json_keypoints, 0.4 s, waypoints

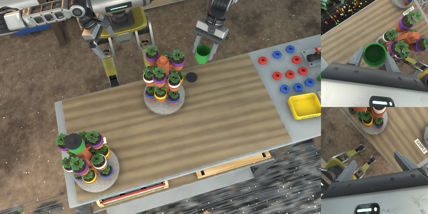R 296 -90 321, 17 30 -94, 86 -51 0, 109. L 474 260 351, 33 -37 -87, -74 -67 0, 57. Base. Camera 1114 -66 1325, -43 10 -90, 27 96 -3
{"right": {"points": [275.7, -126.0, 433.8, 240.4, -57.7, 321.2, 351.9, -123.3, 320.8]}, "left": {"points": [434.3, 304.4, 455.3, 445.7, 234.2, 351.3, 502.9, 285.7, 351.3]}, "base": [0.0, 0.0, 0.000]}

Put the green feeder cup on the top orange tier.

{"right": {"points": [275.8, -125.7, 434.3, 240.4, -57.6, 321.7, 351.9, -123.2, 321.3]}, "left": {"points": [430.7, 281.2, 509.3, 437.9, 211.6, 405.4, 495.6, 254.7, 405.5]}}
